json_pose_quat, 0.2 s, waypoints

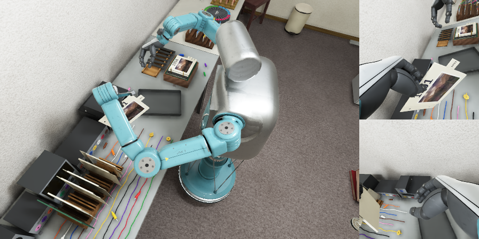R 482 -115 374, -1 73 -69, 91 -28 -31, 22, tips 15 28 125, 24 65 125, 6 66 125. L 529 132 347, -16 -8 -98, -64 77 4, 1, tips 15 -38 124, 23 -53 125, 6 -53 125. Base. Camera 183 655 1110, 8 -55 -83, -98 -21 5
{"right": {"position": [0.482, -0.115, 0.374], "rotation": [0.337, -0.771, -0.498, -0.209], "gripper": 0.022, "thumb": [0.015, 0.028, 0.125], "index": [0.024, 0.065, 0.125], "middle": [0.006, 0.066, 0.125]}, "left": {"position": [0.529, 0.132, 0.347], "rotation": [0.091, 0.339, -0.936, 0.011], "gripper": 0.001, "thumb": [0.015, -0.038, 0.124], "index": [0.023, -0.053, 0.125], "middle": [0.006, -0.053, 0.125]}, "base": [0.000, 0.000, 0.000]}

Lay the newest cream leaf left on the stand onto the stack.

{"right": {"index": [0.024, 0.066, 0.126], "middle": [0.006, 0.065, 0.126]}, "left": {"position": [0.524, 0.102, 0.346], "rotation": [0.135, 0.407, -0.903, 0.012], "gripper": 0.000, "thumb": [0.017, -0.053, 0.118], "index": [0.022, -0.045, 0.122], "middle": [0.006, -0.046, 0.122]}}
